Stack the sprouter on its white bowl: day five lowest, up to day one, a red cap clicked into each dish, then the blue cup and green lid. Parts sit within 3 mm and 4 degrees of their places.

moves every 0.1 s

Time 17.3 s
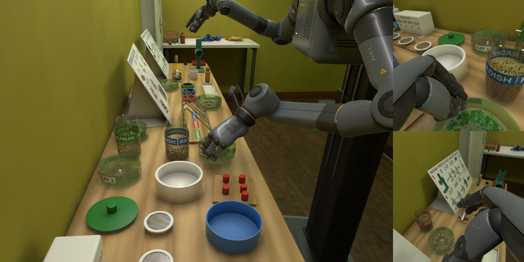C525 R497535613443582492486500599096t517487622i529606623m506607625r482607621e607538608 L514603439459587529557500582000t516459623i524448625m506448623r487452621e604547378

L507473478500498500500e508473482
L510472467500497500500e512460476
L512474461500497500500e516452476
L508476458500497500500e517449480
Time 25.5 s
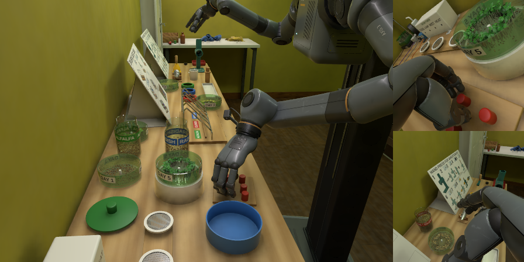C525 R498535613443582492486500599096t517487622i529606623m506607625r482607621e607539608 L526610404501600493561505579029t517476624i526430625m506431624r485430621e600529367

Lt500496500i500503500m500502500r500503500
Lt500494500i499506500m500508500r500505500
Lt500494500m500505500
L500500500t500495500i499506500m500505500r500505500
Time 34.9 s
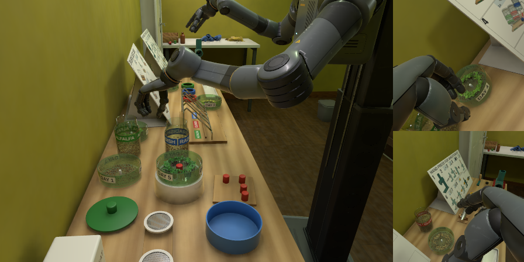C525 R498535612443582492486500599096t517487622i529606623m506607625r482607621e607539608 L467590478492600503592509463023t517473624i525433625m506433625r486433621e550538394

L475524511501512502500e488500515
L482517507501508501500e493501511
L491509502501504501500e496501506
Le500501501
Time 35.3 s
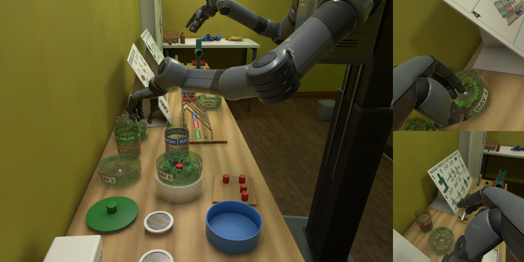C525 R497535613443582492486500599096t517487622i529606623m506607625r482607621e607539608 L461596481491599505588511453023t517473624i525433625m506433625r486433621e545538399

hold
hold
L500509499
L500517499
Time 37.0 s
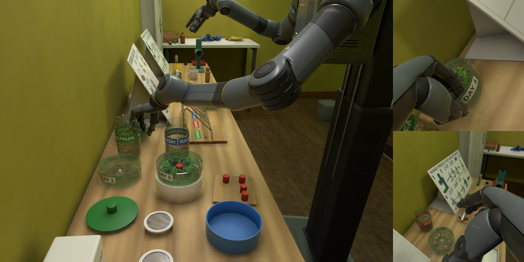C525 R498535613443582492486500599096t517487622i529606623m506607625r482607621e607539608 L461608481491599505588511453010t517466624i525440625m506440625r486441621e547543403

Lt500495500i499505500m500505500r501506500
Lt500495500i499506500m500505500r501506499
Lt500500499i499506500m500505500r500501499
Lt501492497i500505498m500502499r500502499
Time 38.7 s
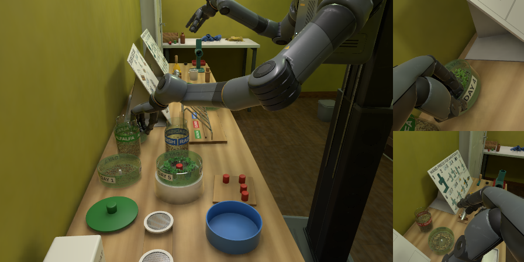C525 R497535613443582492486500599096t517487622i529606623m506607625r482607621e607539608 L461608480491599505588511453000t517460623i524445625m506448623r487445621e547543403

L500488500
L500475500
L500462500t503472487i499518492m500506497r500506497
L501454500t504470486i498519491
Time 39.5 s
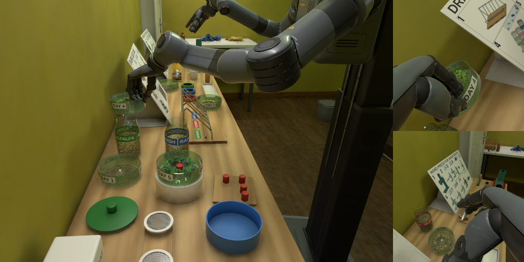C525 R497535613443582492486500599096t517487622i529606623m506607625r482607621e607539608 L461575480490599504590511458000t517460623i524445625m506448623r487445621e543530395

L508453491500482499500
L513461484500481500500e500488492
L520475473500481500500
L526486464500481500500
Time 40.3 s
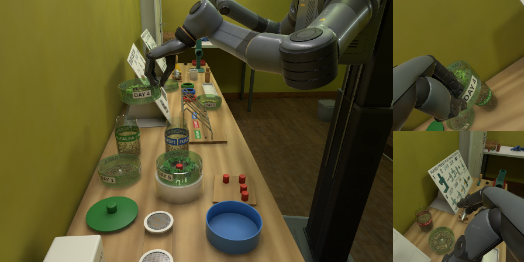C525 R497535612443582492486500599096t517487622i529606623m506607625r482607621e607539608 L478557456489599500599511509000t517460623i524445625m506448623r487445621e556524380

R500500501 L531515459500481500500e530492479
L529520460500480500500e529494482
L528526461499480499500r501508496
L527529462499481499500
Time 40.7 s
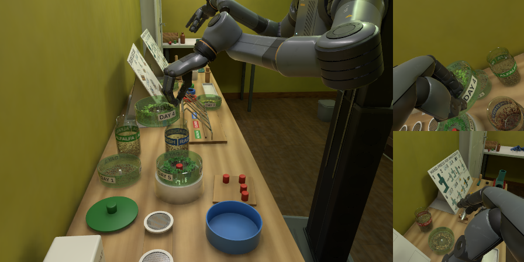C525 R497535612443582492486500599096t517487622i529606623m506607625r482607621e607539608 L493566437490599496591511541000t517460623i524445625m506448623r487445621e569521371

L525531465500482500500
L523530469500483500500
L518524476499487499500
L513517483499491499500
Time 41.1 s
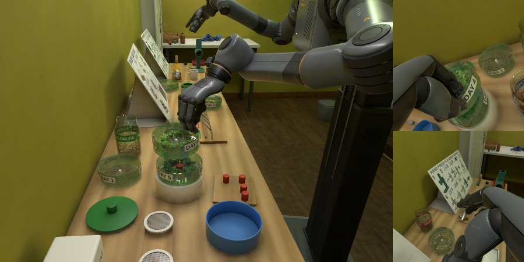C525 R497535612443582492486500599096t517487622i529606623m506607625r482607621e607539608 L503578423492599494578510561000t517460623i524445625m506448623r487446621e579522368

L507509491499495500500
hold
hold
hold
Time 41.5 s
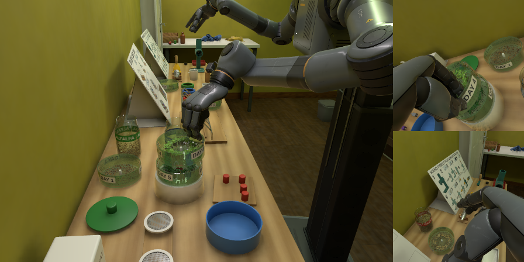C525 R497535612443582492486500599096t517487622i529606623m506607625r482607621e607539608 L504580421492599493576511565000t517460623i524445625m506448623r487446621e580522367

L499505503493500504500
L498510505488500508500
L498509505491500507500
L499506502
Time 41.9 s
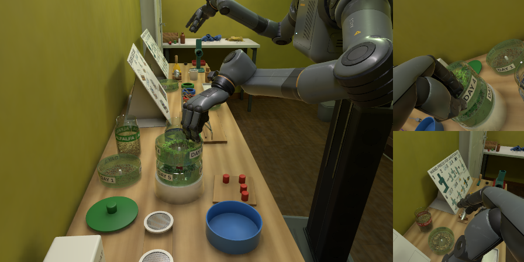C525 R497535613443582492486500599096t517487622i529606623m506607625r482607621e607539608 L503583422484597482574524563000t517460623i524445625m506448623r487446621e578529371

L501507500
L501508500e499500500
L501507501
L501505501t505466481i498525487
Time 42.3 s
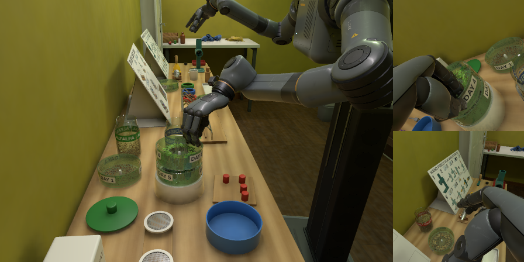C525 R497534612443582492486500599096t517487622i529606623m506607625r482607621e607539608 L504587422484597481574525562000t517460623i524445625m506448623r487446621e577530371

L500503501501500499500
L500501499503500498500
L499500498504500498500
L498501498504500498500
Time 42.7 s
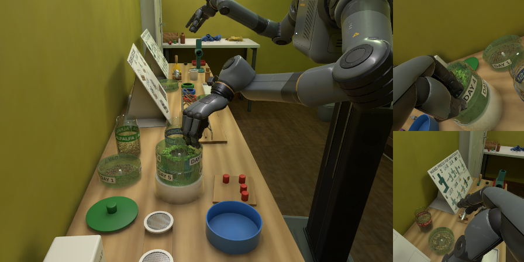C525 R497535613443582492486500599096t517487622i529606623m506607625r482607621e607539608 L503588422486598485575520563000t517460623i524445625m506448623r487446621e578529371

L499500498502500498500
hold
hold
hold
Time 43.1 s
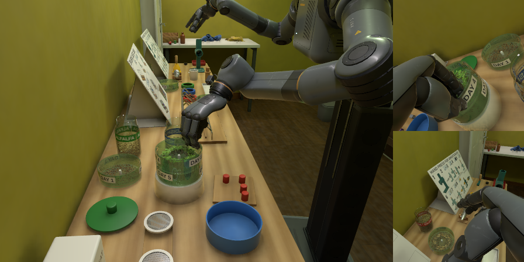C525 R497535613443582492486500599096t517487622i529606623m506607625r482607621e607539608 L503588422488598487575518564000t517460623i524445625m506448623r487446621e578528370

L499500499
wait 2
Lt503473487i498519491m500506497r500506497
Lt501491497i499507498m500502499r500502499
Lt500501500i500499500m500499500r500499500
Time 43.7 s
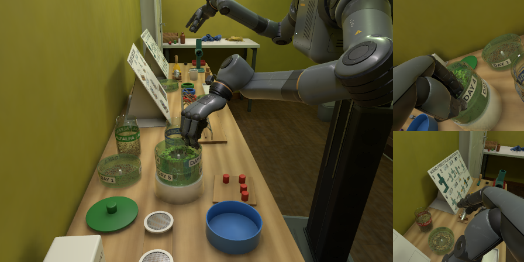C525 R497535613443582492486500599096t517487622i529606623m506607625r482607621e607539608 L503587422488598487575518564000t517461623i524444625m506448623r487445621e578528370

Lt500501500i500499500m500499500r500499500
Lt500501500i500498500m500498500r500498500
Lt500502500i500498500m500498500r500498500
Lt500505500i501495500m500494500r499494500
Lt500507500i501494499m500493500
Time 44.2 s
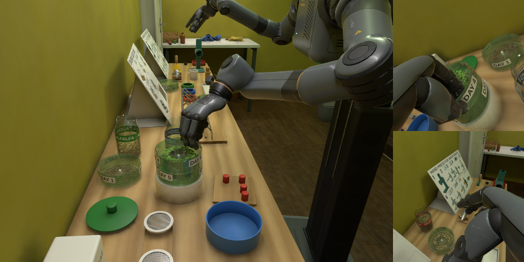C525 R497535613443582492486500599096t517487622i529606623m506607625r482607621e607539608 L503588422488598487575518564007t517465623i525440625m506443623r486441621e578528370

Li500496499m500494501
Li500499500m500496501r500498500
Lt500501500
L501499500
L501498501
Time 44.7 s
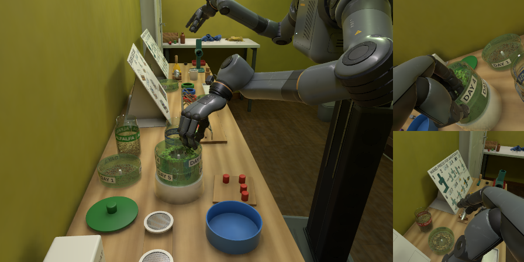C525 R497535613443582492486500599096t517487622i529606623m506607625r482607621e607539608 L503587422488598487575518564015t517469623i525437625m506438624r486438621e578528370

L501497501
L500495501
L500488500
L502480501t500503501i500497500m500496501r500496500
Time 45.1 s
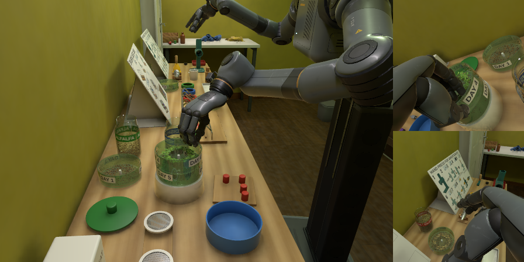C525 R497535612443582492486500599096t517487622i529606623m506607625r482607621e607539608 L503585422488598487575518564015t517469623i525437625m506438624r486437621e578527370

L510481509501499499500t500507501i501493500m500493501r499493500
L519488519501497498500t500501500i500501500m500501500r500501500
L527500526501496498500t500497500i500503500m500503500r500503500e493520511
L533512527501495497500t500501500i500499500m500499500r500499500e496525513
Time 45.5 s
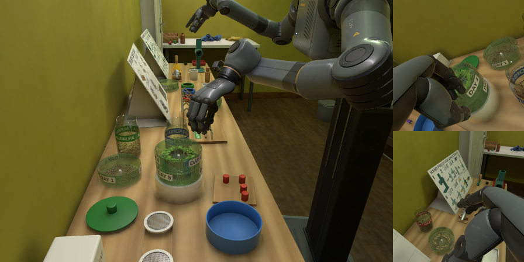C525 R497535612443582492486500599096t517487622i529606623m506607625r482607621e607539608 L511580429490599488573515566019t517472624i525436625m506436625r486436621e577530372

L536522516502494497500t500504500i501495500m500494500r499494500e506521509
L536527502502495497500
L531529484502495497500r500497500
L524527470502495496500
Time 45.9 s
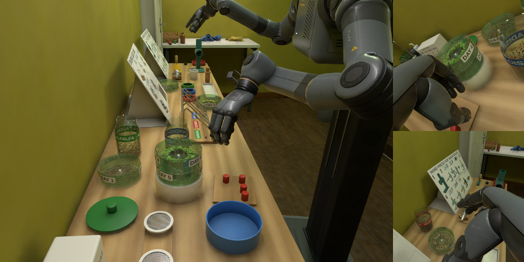C525 R497535613443582492486500599096t517487622i529606623m506607625r482607621e607539608 L526590431495599490568511573028t517476624i525431625m506430625r485430621e583535372

L515523463502495496500
L508518462501496497500e515467484
L504513469501497498500
L502509478501497499500
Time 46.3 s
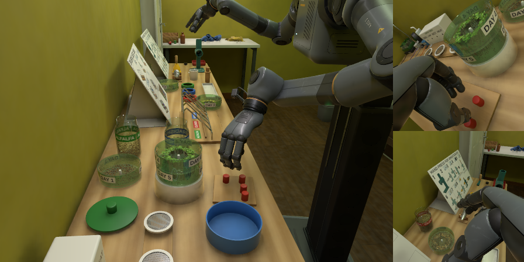C525 R497535612443582492486500599096t517487622i529606623m506607625r482607621e607539608 L531599415500600492564506577029t517476624i526431625m506430625r485430621e591522365

L501504488
hold
L501500500
hold
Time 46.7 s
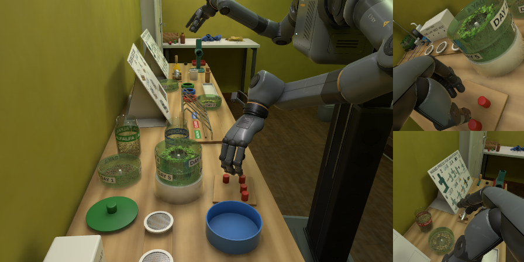C525 R497535612443582492486500599096t517487622i529606623m506607625r482607621e607539608 L531600412501600493562505578029t517476624i526431625m506430625r485430621e592520365

L499501501
L495506504
L491511508
L490515509
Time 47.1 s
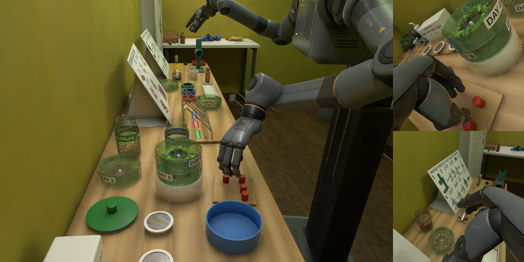C525 R498535612443582492486500599096t517487622i529606623m506607625r482607621e607539608 L529603414501600493562505578029t517476624i526431625m506430625r485430621e591524366

L492518507
L496517503
L500513501
L501507500
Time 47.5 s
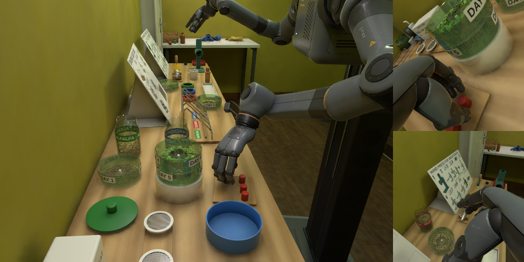C525 R497535613443582492486500599096t517487622i529606623m506607625r482607621e607539608 L527610416501600492562505578029t517476624i526431625m506430625r485430621e590531369

hold
hold
L500500500t500496500i500504500m500504500r500503500
Lt500494500i499506500m500506500r501508500
Li499506500r500505500
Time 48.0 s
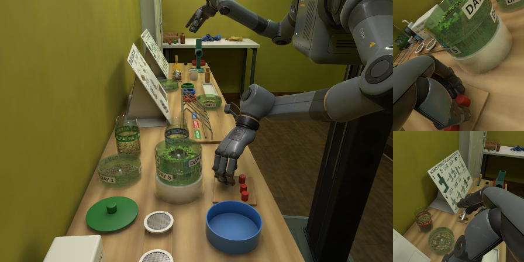C525 R497535613443582492486500599096t517487622i529606623m506607625r482607621e607539608 L527610416501600493562505578023t517473624i525434625m506433625r486433621e590531369

Lt500495500i499506500m500506500r500505500
Lt500496500m500505500r500504500
Lt499500500m500501500
Lt501491497i499507497m500502498r501507500
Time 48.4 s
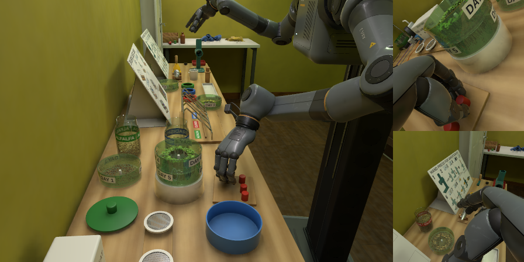C525 R497535613443582492486500599096t517487622i529606623m506607625r482607621e607539608 L527610416501600493562505578014t517469624i525439625m506439625r486439621e590531369

Lt501488496i499508497m500503498
Lt501492498i500505498m500502499
Lt501493498i499506498m500502500r500502500
Lt502490498i499508498
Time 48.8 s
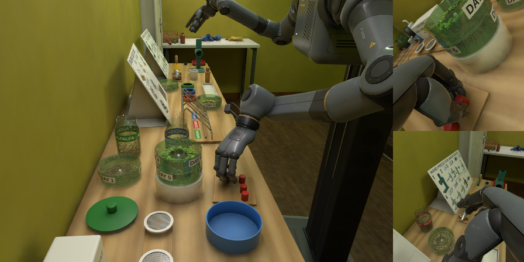C525 R497535612443582492486500599096t517487622i529606623m506607625r482607621e607539608 L527610416501600493562505578011t516467623i525440624m506440624r487444621e590531369

Lt502488496i499509497m500503499
hold
R501501499t500502501i500498501m500497500r500497500 L500498500t502491498i499508498
R503508495500498500500t500508502i499492501m500492500r501492500 L500490500t502493498i499507498m500502499
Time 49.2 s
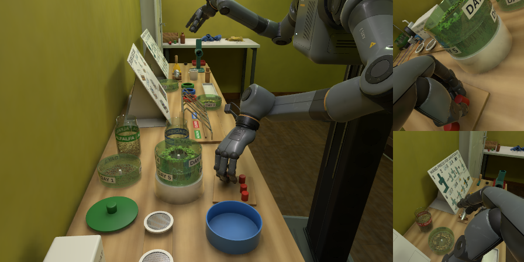C525 R498535612443582492486500599096t517488622i529606624m506607625r482606621e607539608 L527610416501600493562505578009t516466623i525440625m506440624r487445621e590531369

R505517489500495500500t500511501i499489501m500488500r501488500 L499479498e498485494
R508525484500493499500t500510501i499489500m500488500r501488500 L495470489t502493498i500506498e498472490
R511532480500492499500t500512500i499489500m500488500r501488500 L491465479500499500500t502494498i500505498e500461488
R512537476501490499500t500512500i499488500m500488500r501488500 L488464472500498500500m500501500e501452488
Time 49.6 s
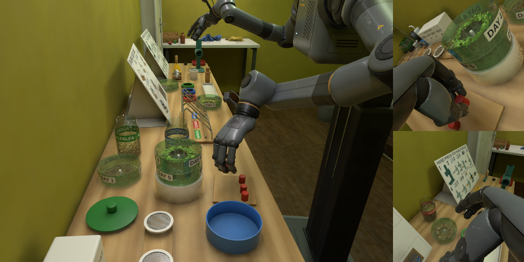C525 R501545606445582487477500597075t517500624i528592625m506592625r483592621e615542606 L525598411501600493562506578010t517467623i525440625m506440624r487445621e589520365

R512539475500490499500t500512500i499487500m500488500r501488500 L485464469500498500500t502494499e499444491
R512540476500490499500t500512500i499488500m500488500r501488500 L479465473t502493498e496449495
R512541476500489499500t500511500i499488500m500488500r501488500 L471465479500498500500t502491498i499506498m500502499e494465500
R511541477500489499500t500510500i499488500m500488500r501488500 L464470491t501492498e490495501
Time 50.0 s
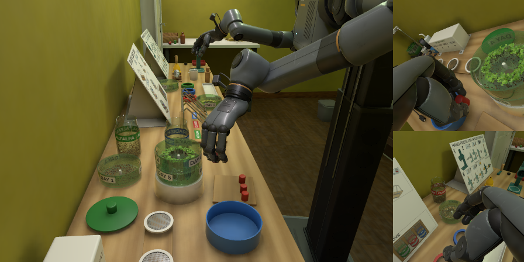C525 R506563594449583479462499592046t517515624i526576625m506578625r485577621e626545602 L516583400501600493560505580010t517467623i525440625m506440624r487445621e588500363

R511541477500490499500t500509500i499493500m500489500r501493500 L460478502500498500500t501492498i499507498r500501500e482525504
R511541477500490499500t500509500i500495500m500495500r500495500 L461490515500498500500e475546508
R511541477500490499500t500502500r500496500 L466501524e469548514
R510539479500490499500t501514496i499489497m500495498r500497500 L475505525499499500500
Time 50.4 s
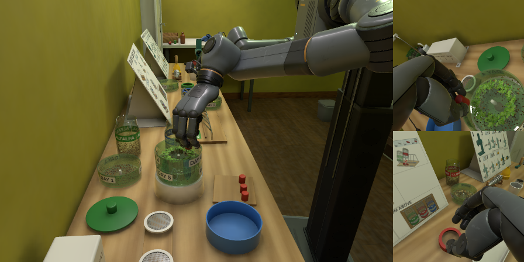C525 R511580584454584472448499585027t517524624i525568625m506568625r486568621e634546597 L499578405502600493558505581010t517467623i525440625m506441624r487446621e578515366

R510536482500491499500t500503500i500498500m500498500 L483503520
R508528486500493499500t500509498i500496499m500497499e507502496 L492502511t502493498i500506498
R506519489500495500500t499496502i500504502m500501501e504501498 Lt502494499
R503510493500497500500i500503501 Li500505499
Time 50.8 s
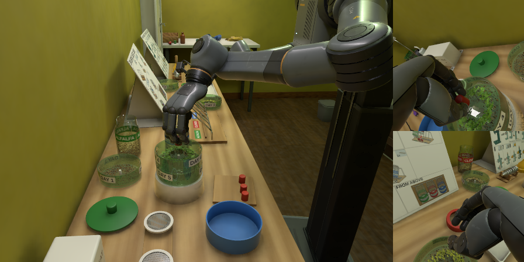C525 R515593577458585468439500579017t517531622i525564624m506565624r486567621e638548595 L495579411501600492557506582010t517467623i525440625m506441624r487446621e572522370

hold
Rt500498500 L500500499t501494498
Lm500501500
R500500501 Lt500496499i500504499
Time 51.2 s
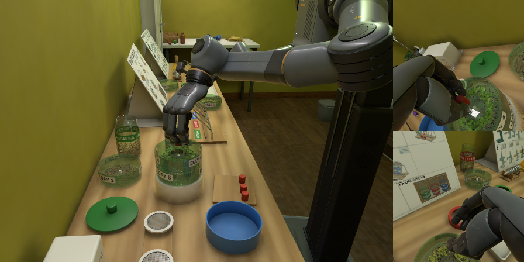C525 R515594576459585467438500578023t517527624i525567625m506566625r486567621e638548595 L495579410501600492557506582010t518467623i525440625m506441624r487446621e572521370

hold
L500500500
Lt501496499
Li500503499
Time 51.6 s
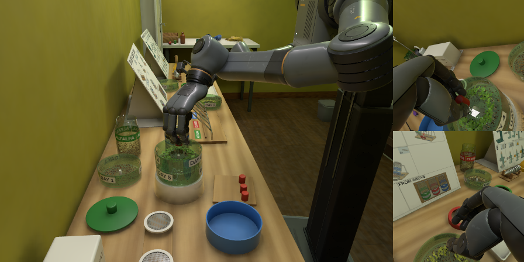C525 R515594577459585467438500578023t517527623i525567625m506566625r486567621e638548595 L495579410501600492557506582011t517468624i525440625m506441624r487446621e572522370

Lt501497499m500500499
hold
hold
R496506504 L499508500t501494499i500504499m500501500
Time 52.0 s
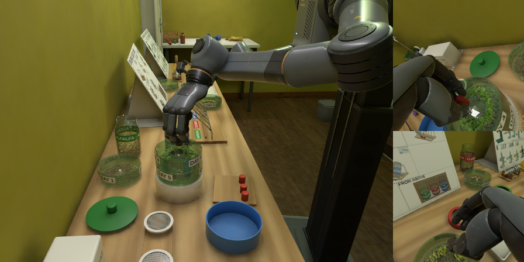C525 R515594577459585467438500578023t517527623i525567625m506566625r486567621e638548595 L495579410501600492557506582011t517468623i525440625m506441623r487446621e572522370

R492513507 L498516501t501492498i500505498
R490517508 L499517501
R491518508 L499513500i500506498m500502499
R495519505 L500511500m500502500
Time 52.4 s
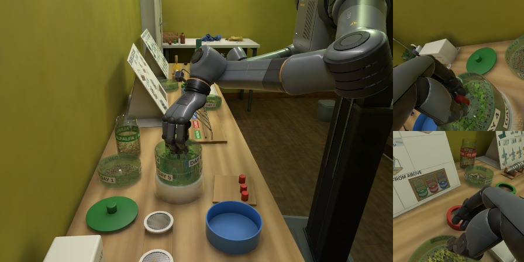C525 R511601580459585467438500578023t517527623i525567625m506566625r486567621e635550594 L494585410501600492557505582010t517467623i525440625m506441624r487446621e572525371

R498519502 L501509500t501495499i500504499
R500516501 L501505500t500498500i500501500m500501500
R500513500t500503500i500496500m500497500r500497500e499503497 L500502500t500501500i500499500m500499500r500499500
R500507500t500505500i499494500m500495500r500495500 Lt500501500i500499500m500498500r500498500
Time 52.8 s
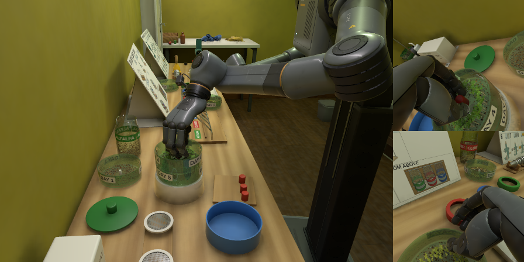C525 R511608580459585467438500578022t517527623i525566625m506566625r486566621e634553591 L494588410501600492557506582011t517468624i525439625m506441624r487446621e572526372

Ri499494500m500495500r500495500 L500498500t500502500i500498500m500497500r500497500
Rt500504500i499493500m500495500r500495500 L500493501t500503500i500498500m500497500r500497500
Rt500504500i499493500m500495500r500495500 L501489501t500499500i500501499m500502500r500504500
Rt500504500i499493499m500495500r500495500 L500492500t500499500i500502500m500504501
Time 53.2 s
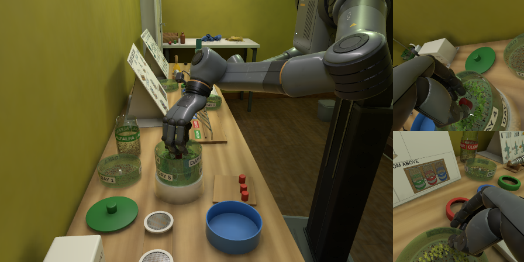C525 R511609580459585467438500578009t517533623i524558625m506559625r486560621e634553591 L494585411501600492557506582016t517470624i525438625m506438624r487443621e572525371

Rt500504500i499493499m500495500r500494500 L500497500t500499500i500501500
Rt500504500m500495500r500494500 L500498500m500505500
Rt500504500m500495500r500495500 Li500499500m500506500r500501500
Rt500501500i500499500m500499500r500496500 Lm500506500
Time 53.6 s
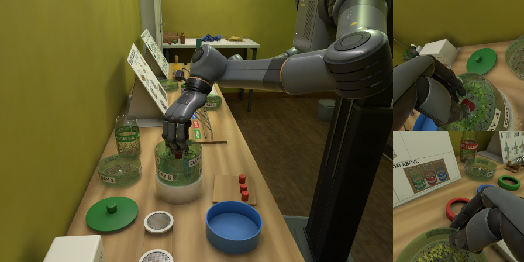C525 R511609580459585467438500578000t517536624i524553625m506553625r487553621e634553591 L494584411501600492557506582011t517469624i525439625m506444625r487448621e572525371

Rt502515494i499491496m500497497r500495500 L500501500t501492498i500505499m500502499r500499500
Rt504529486i499482491m500493495 Lt502476492i499514495m500505496r500500499
Rt506538478i498477487m500489493 L500503500t500495500i500505500m500502500
Rt506536479r501493496 L500505500i500502501m500501501r500501500
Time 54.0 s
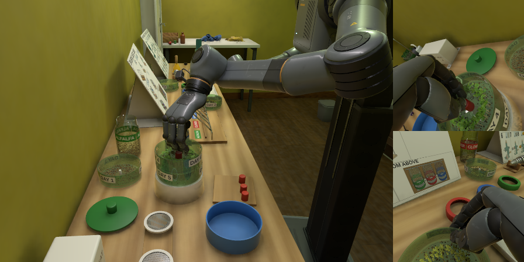C525 R511609580459585467438500578000t517539623i524552624m506553624r487550622e634553591 L494584411501600492557506582000t518457620i524446623m506449623r487448621e572525371

Ri498477488r501492496 L501508500t499504503e499500500
Rm500489494 L501509500t500499501i500504500
Ri498476487r500494497 L501511500
L501512500t501492497i500504498m500500501
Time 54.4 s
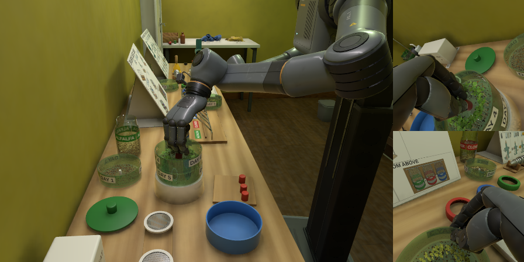C525 R511609580458585467438500578000t516540622i524552625m506553623r487548621e634553591 L494586411500600492557506582000t517461624i524447625m506451623r487449621e572525371

L501513499t503477490i499512494m500504498
L502514499t505464480i498520490m500509496r500502500
Lt506462478i498522489m500510496r500504500
hold
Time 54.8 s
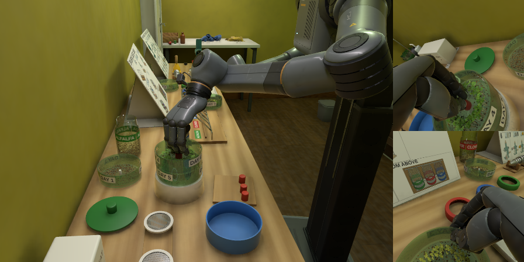C525 R511609581458585467438500578000t516540622i524552625m506553623r487548621e634553591 L494587411500600492557507582000t516458622i524447625m506452622r487450621e572526371

Li498523488
hold
hold
R497500498
